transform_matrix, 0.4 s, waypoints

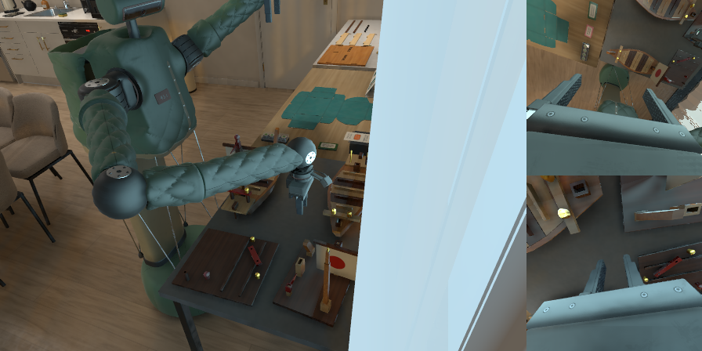R 753 -205 135, 0 0 -100, 2 -100 0, 32. L 523 197 623, 0 0 -100, 14 -99 0, 110. Camera 1043 -1044 907, -36 73 -58, 92 39 -8
right matrix: 1.000 0.021 -0.001 0.753 0.021 -1.000 -0.003 -0.205 -0.001 0.003 -1.000 0.135; gripper: 0.032
left matrix: 0.991 0.137 -0.002 0.523 0.137 -0.991 0.001 0.197 -0.002 -0.002 -1.000 0.623; gripper: 0.110

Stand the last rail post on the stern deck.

right matrix: 1.000 0.020 -0.005 0.662 0.020 -1.000 -0.005 -0.326 -0.005 0.004 -1.000 0.121
left matrix: 0.991 0.137 -0.002 0.523 0.137 -0.991 0.001 0.196 -0.002 -0.001 -1.000 0.623
